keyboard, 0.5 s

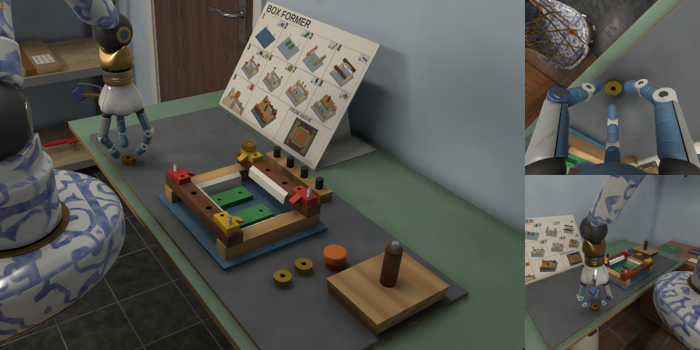R -275 560 1041, 1 100 0, 62 0 78, 39, tips 0 -27 147, 24 14 146, -24 14 146. Base. Camera 609, 2 51 86, 100 -3 0

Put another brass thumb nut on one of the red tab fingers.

> f2 w2
